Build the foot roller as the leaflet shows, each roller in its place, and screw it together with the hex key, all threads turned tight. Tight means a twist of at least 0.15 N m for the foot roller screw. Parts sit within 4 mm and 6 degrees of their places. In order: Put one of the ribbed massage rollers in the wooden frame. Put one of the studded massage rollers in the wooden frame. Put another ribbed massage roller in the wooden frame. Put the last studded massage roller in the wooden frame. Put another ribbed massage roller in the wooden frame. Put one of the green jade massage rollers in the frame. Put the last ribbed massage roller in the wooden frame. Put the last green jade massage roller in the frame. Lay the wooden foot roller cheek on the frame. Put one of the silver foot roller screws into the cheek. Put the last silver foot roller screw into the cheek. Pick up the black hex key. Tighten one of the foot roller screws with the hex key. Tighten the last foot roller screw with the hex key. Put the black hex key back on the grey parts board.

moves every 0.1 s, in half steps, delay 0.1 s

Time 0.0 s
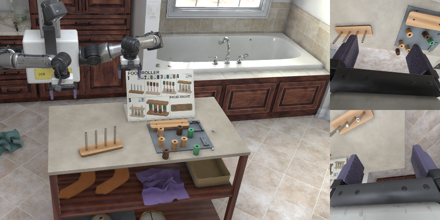C533 R401741629500600500403500478094e323709651 L474740690500600500597500523094e504716763

hold
R500496500 L500496500
R500486500e500486500 L500486500e500486500
R500470500e500470500 L500470500e500470500
R500456500e500458500 L500456500e500458500
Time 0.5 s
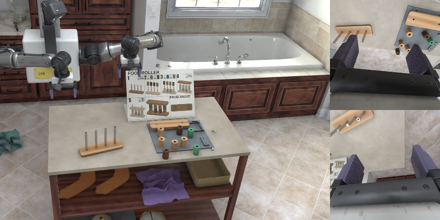C533 R401738629500600500403500478094e323706651 L474736690500600500597500523094e504713763

R500448500e501454502 L500448500e499452498
R500448500e501452502 L500448500e499452498
R500450500e501454502 L500450500e499454498
R500458500e500458500 L500458500e500458500
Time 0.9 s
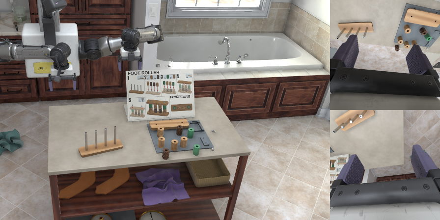C533 R400727629500600500403500478094e323696651 L474726690500600500597500523094e504704763

R500460500e500460500 L500462500e500458500
R500462500e500460500 L500462500e500458500
R500462500e500460500 L500460500e500460500
R500460500e500460500 L500460500e500460500
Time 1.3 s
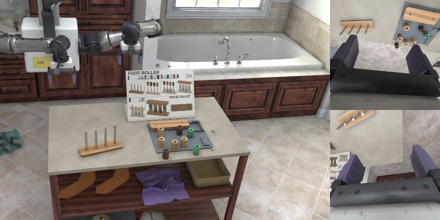C533 R401718629500600500403500478094e323688651 L474717690500600500597500523094e504695763

R500458500e500460500 L500460500e500460500
R500460500e500460500 L500460500e500460500
R500466500e499462498 L500464500e502462499
R500476500e498466496 L500474500e503468501
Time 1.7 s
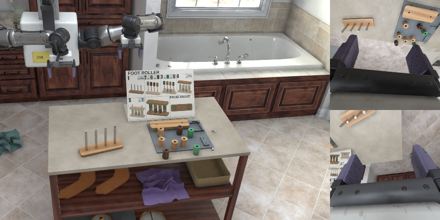C533 R401710629500600500403500478094e323679651 L474709690500600500597500523094e504687763

hold
hold
hold
hold
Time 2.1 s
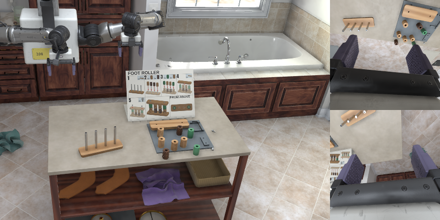C533 R400709629500600500403500478094e323677651 L474708690500600500597500523094e504685763

hold
B500501499
B500508492
B500520479
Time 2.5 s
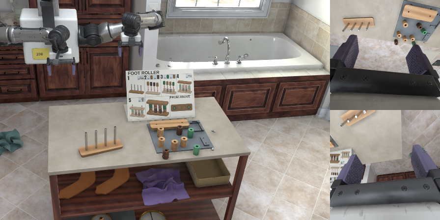C533 R400709629500600500402500478094e323677651 L474708690500600500598500522094e505685762

B499534464
B498546452
B496555442
B493561435
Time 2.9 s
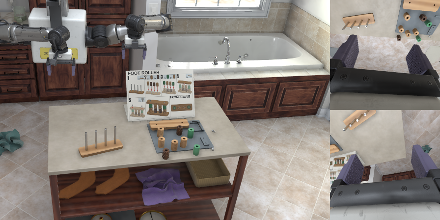C533 R400709629500600500400500491094e327677661 L482708679500600500600500509094e521685747

B490564432
B488564432
B485560435
B484552442
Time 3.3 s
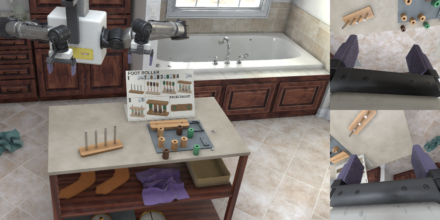C533 R401709632500600500401500511094e334677678 L490708666500600500599500489094e542685725

B485542453
B487531464
B491518478
hold
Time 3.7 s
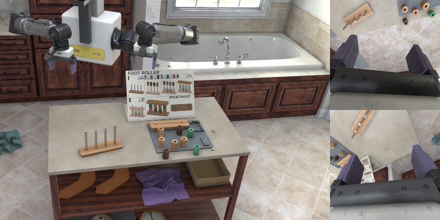C533 R400709637500600500402500522094e339677690 L493708661500600500598500479094e551685713

hold
hold
hold
hold
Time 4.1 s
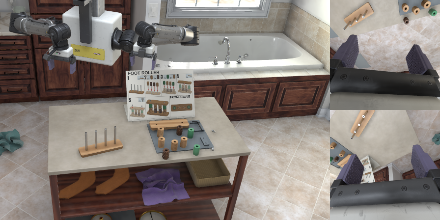C533 R399709636500600500402500522094e339677689 L492708660500600500598500479094e550685713

hold
hold
L505516497500510500464
L513536496500522500500e511540495
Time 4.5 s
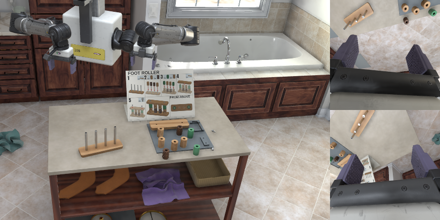C533 R400709637500600500402500522094e339677690 L493709660500600500597500476094e551685713

L521562492500536500500e515562495
L527580491500548500500
L531592490500556500500
L532596489500558500500
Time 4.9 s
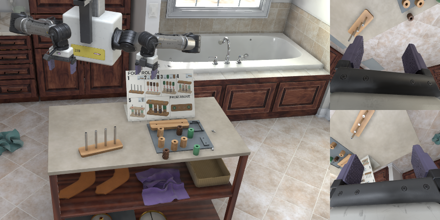C533 R400709637500600500402500522094e339677690 L498724658500600500585500447067e555698714

L534602488500560500500
L536602487500562500500
L536602487500562500500
L534600488500562500500
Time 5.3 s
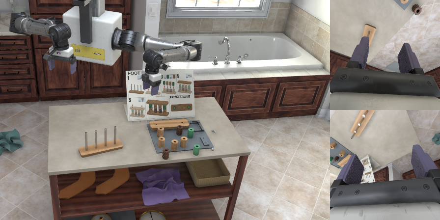C533 R400709637500600500402500522094e339677690 L505746656500600501554501416058e557708718

L534600488498562501500
L534600488498562501500
L536600487499560498500
L536600487499560498500
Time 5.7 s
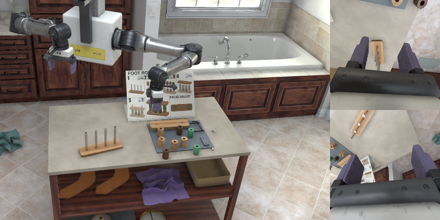C533 R400709637500600500402500522094e339677690 L512767653500600501512501401058e558713720

L536600487498562501500
L534600488498562501500
Re500498500 L532596489500558500500e494510483
L530586488500554500500
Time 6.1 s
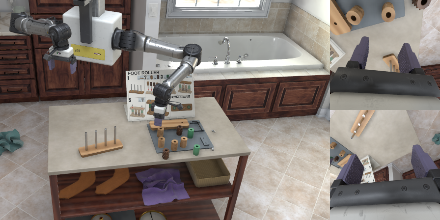C533 R400709637500600500402500522094e339677690 L519787651500600500471500404058e558715718

L526578490500548500500
L519558493498534501500
L508524494497516499500
L504510498500506500500
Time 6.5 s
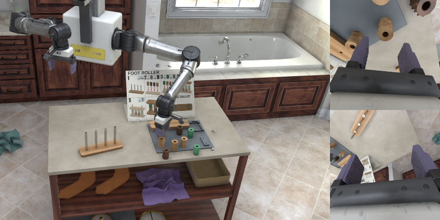C533 R400709637500600500402500522094e339677690 L524799649500600500448500415058e556716715

L500502500500502500500
L500500500
hold
hold
L499512498
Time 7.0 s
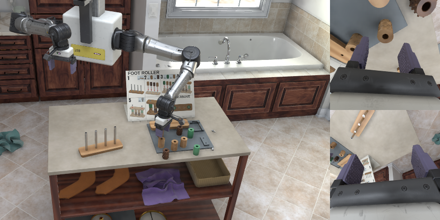C533 R400709637500600500402500522094e339677690 L524799649500600500447500415058e556716714

L500528500
L500542500
L498548501
L500544500
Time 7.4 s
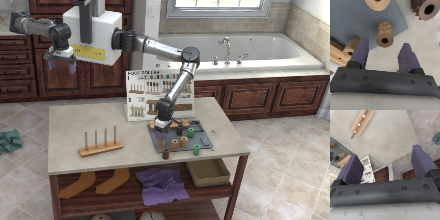C533 R400709637500600500402500522094e339677690 L524805649500600500447500415058e555717711

L500534500500500500469
L500520500e496512495
hold
hold
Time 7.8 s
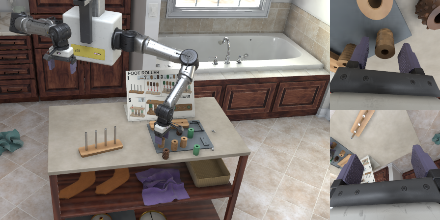C533 R400709637500600500402500522094e339677690 L523812649500600500447500415056e554719709

L500500500
hold
hold
hold
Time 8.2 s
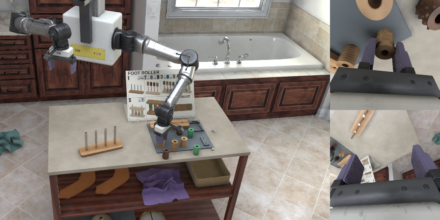C533 R400709637500600500402500522094e339677690 L523812649500600500447500415034e554719709

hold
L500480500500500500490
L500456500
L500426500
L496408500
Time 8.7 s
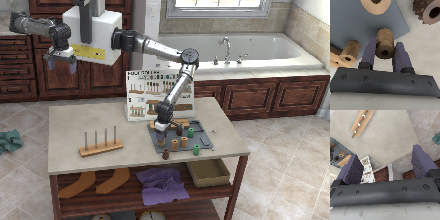C533 R400709637500600500402500522094e339677690 L523803649500600500447500415034e556718713

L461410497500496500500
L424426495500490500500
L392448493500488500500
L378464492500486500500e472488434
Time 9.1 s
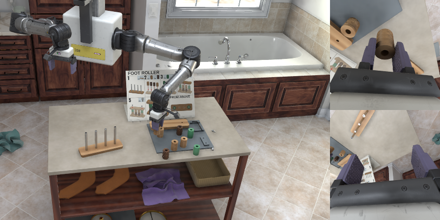C533 R400709637500600500402500522094e339677690 L510787648500600499452500412033e555716712

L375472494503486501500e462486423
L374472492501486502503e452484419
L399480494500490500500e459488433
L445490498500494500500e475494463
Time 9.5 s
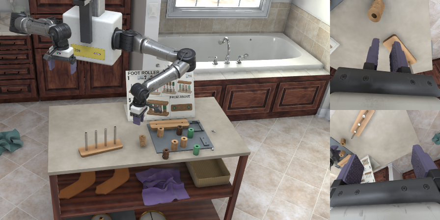C533 R400709637500600500402500522094e339677690 L485782647500600500460500408024e546713696

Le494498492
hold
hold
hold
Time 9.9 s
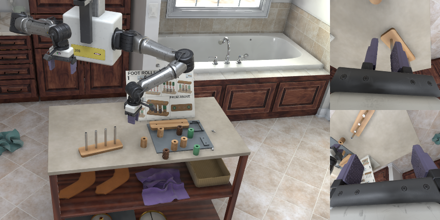C533 R400709637500600500402500522094e339677690 L484782647500600500461500408028e546712695

L507494501500498500531
L517492503500496500500
L534520506500494500500
L546558507500492500500
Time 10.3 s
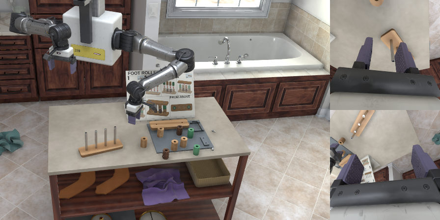C533 R400709637500600500402500522094e339677690 L487782647500600500463500407054e547713697

L554580509500492500500
L551580509500492500500
L543564506500492500500
L529546504498494501500
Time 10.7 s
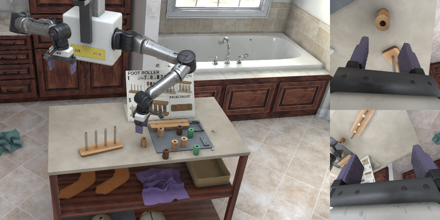C533 R400709637500600500402500522094e339677690 L497798649500600500469500405059e550717701

L517526503
hold
L502502499
hold
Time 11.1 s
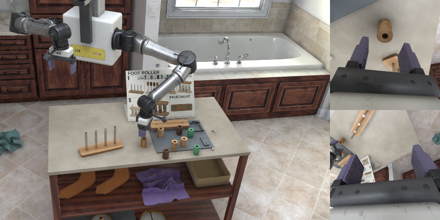C533 R400709637500600500402500522094e339677690 L500801649500600500470500405059e550718702

L500500500
hold
L500500500
L500512500
L500526500
L500540500
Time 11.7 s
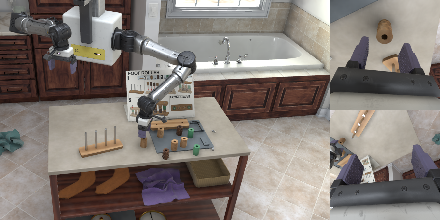C533 R400709637500600500402500522094e339677690 L500804649500600500470500405059e550719701

L500548500e489506481
L498544501
L500532500500500500469
L500520500
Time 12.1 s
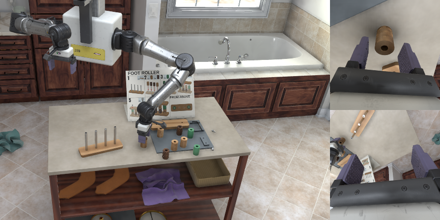C533 R400709637500600500402500522094e339677690 L499812649500600500470500405059e547721698

hold
L500502500
hold
hold
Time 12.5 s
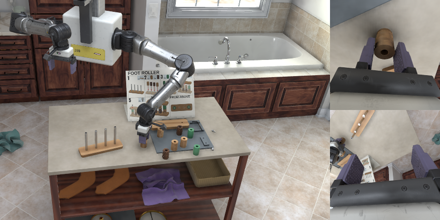C533 R400709637500600500402500522094e339677690 L500814649500600500470500405034e547721697

hold
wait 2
L500478500500500500490
L500452500
L500418500
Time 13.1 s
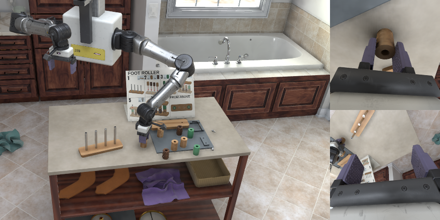C533 R400709637500600500402500522094e339677690 L499811649500600500470500405034e548720699

L490398498
L455402495
L414418493
Re500500500 L384434490e455476431
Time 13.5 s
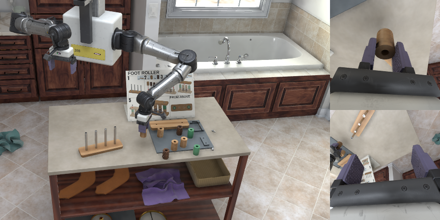C533 R400709637500600500402500522094e339677690 L494792649500600500470499404034e549716699

L376446487e443474419
L380454487e434478419
L389458492e436480429
L412466494e444482445
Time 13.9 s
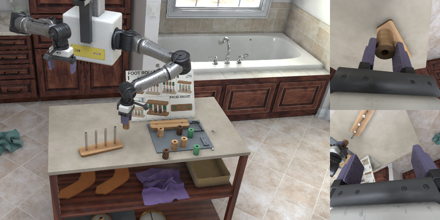C533 R400709636500600500402500522094e339677690 L469781646500600500470500405034e536711683

L437474495
L467488496
L486494498
hold
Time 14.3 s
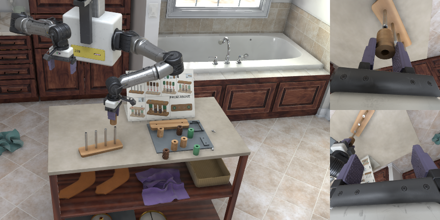C533 R400709637500600500402500522094e339677690 L457776646500600500470500405034e530709678

L500500500
hold
hold
L511508499
L521518498
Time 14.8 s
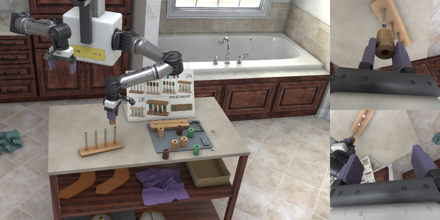C533 R400709637500600500402500522094e339677690 L458776645500600500470500405034e530709678

L520524499
L511524499
L504524500
L502524499
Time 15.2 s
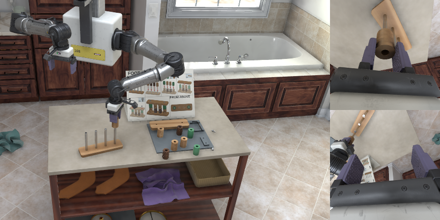C533 R400709637500600500402500522094e339677690 L461781645500600500470500405034e531712679

L500534500
L500546500
L500558500
L500562500
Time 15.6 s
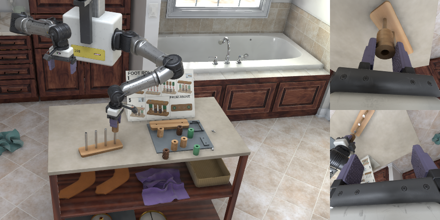C533 R400709637500600500402500522094e339677690 L461791645500600500470500405034e530716678

L500564500e486522489
L500564500
L500554500
L501542502
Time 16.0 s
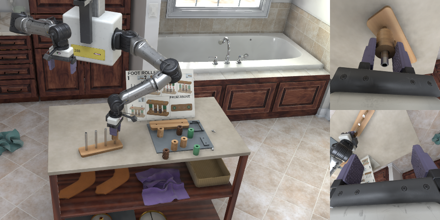C533 R400709637500600500402500522094e339677690 L461803645500600500470500405034e527721676

L500522500
hold
hold
hold
L500498500501500502510
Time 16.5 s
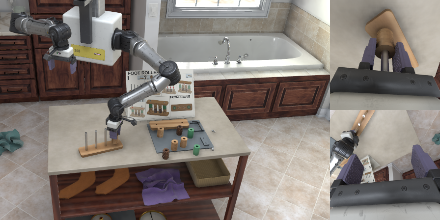C533 R400709637500600500402500522094e339677690 L461806645500600500470500405034e527722676

L500500500500500500507
L500500500500500500500
hold
hold
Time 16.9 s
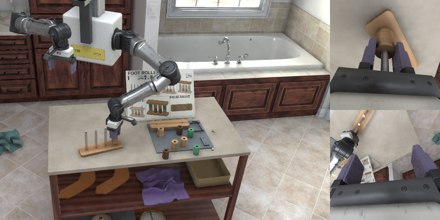C533 R400709637500600500402500522094e339677690 L461806645499600500470500405035e527722676

hold
hold
hold
L500478500
L500452500
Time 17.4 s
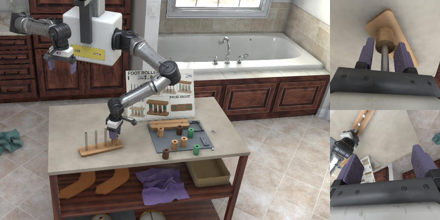C533 R400709637500600500402500522094e339677690 L461805645499600500470500405041e527722676

L502420499
L510404497500500500517e524454517
L546426489
L587466478
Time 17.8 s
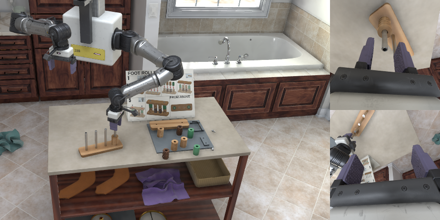C533 R400709636500600500402500522094e339677690 L464788644499600499470499405041e533714680

L617504472
L626522470
L626532467e542506551
L625532468e532504542
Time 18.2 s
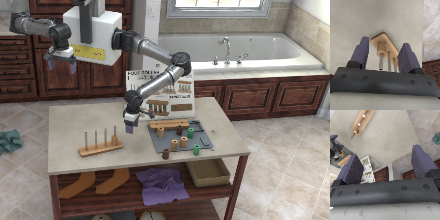C533 R400709637500600500402500522094e339677690 L489791638499600500470500405058e543715692

L626532467
L627532469
L619530471499498498500
L611526473
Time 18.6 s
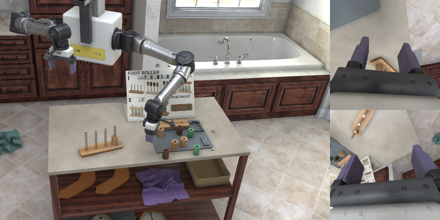C533 R400709637500600500402500522094e339677690 L515798632499600500471500404058e548717698

L587522478
L561516484
L531508491
L512504497
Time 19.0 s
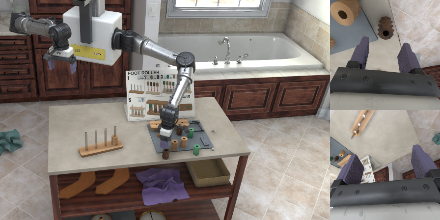C533 R400709637500600500402500522094e339677690 L529801628500600500471500404058e548719699

hold
L499500498
hold
hold
L500512500
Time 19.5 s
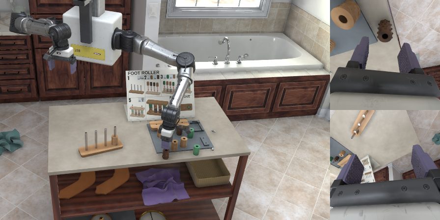C533 R400709637500600500402500522094e339677690 L530801628500600500471500404058e548719699

L500526500e492502488
L500542500
L500548500
L501544502
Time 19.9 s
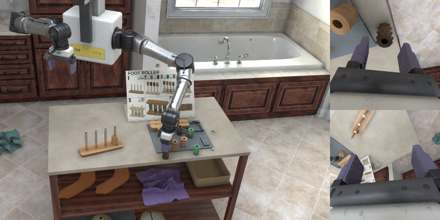C533 R400709636500600500402500522094e339676689 L530809628500600500471500404058e546721696

L500532500500500500469
L500520500
L500510500
hold
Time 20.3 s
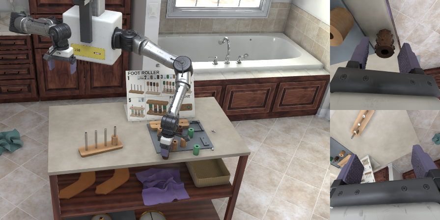C533 R400709637500600500402500522094e339676690 L530814628500600500471500404058e545723695

L500500500
hold
hold
hold
hold
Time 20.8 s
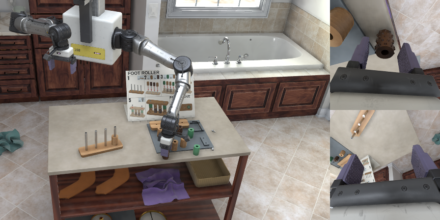C533 R400709637500600500402500522094e339676690 L530814628500600500471500404048e545723695

hold
hold
R500482500 L500478500
R496464500 L500452500
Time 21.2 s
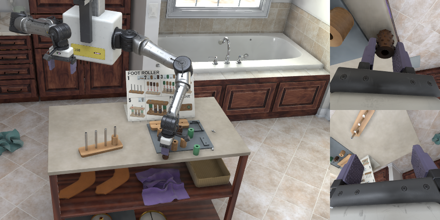C533 R400709637500600500402500522094e339676690 L530813628500600500471500404034e545722695

R478452495 L500420500500500500490
R455454491 L492402502
R430468485 L454410507
R415488481 L412432512
